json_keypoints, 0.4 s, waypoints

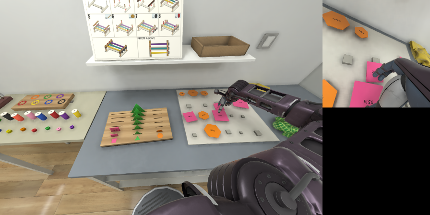R 347 -566 76, -6 15 -99, 53 -83 -16, 62, tips 12 1 105, 21 75 107, 5 77 106, -9 34 54, -18 34 48. Base. Head -28 47. Camera 120 -41 556, 60 -32 -73, -47 -88 0
{"arm": {"points": [354.5, -584.1, 194.8, 325.2, -531.3, 83.2, 368.5, -599.9, 69.7], "thumb": [12.0, 1.1, 104.6], "index": [21.0, 75.3, 106.9], "middle": [5.5, 76.5, 105.6], "ring": [-8.5, 34.5, 53.6], "little": [-18.3, 33.8, 48.1]}, "base": [0.0, 0.0, 0.000], "head": [-0.489, 0.819]}

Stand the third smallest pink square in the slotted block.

{"arm": {"points": [357.6, -604.4, 183.5, 359.3, -552.9, 67.0, 368.9, -637.7, 61.1], "thumb": [12.1, -0.1, 104.4], "index": [20.4, 78.6, 105.8], "middle": [5.4, 78.7, 105.3], "ring": [-8.7, 33.5, 55.5], "little": [-18.0, 33.9, 48.0]}, "head": [-0.491, 0.819]}
